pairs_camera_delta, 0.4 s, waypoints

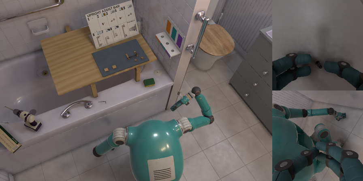R 300 150 1877, -75 62 23, 22 -9 97, 0, tips 0 -6 145, 12 5 146, -12 4 146. L -217 567 2368, -2 53 85, -34 79 -51, 20, tips 0 19 129, 12 -18 130, -12 -18 130. Base. Camera 2329, 2 -53 -85

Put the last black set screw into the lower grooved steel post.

R: thumb thumb_x=+0 thumb_y=+1 thumb_z=-1 index index_x=+0 index_y=-2 index_z=-1 middle middle_x=+0 middle_y=-1 middle_z=-1 | L: position x=-1 y=+7 z=+10 grip=-1 thumb thumb_x=+0 thumb_y=+0 thumb_z=+0 index index_x=+0 index_y=+0 index_z=+0 middle middle_x=+0 middle_y=+0 middle_z=+0 | base forward=+0 left=+0 turn_left=+0.0
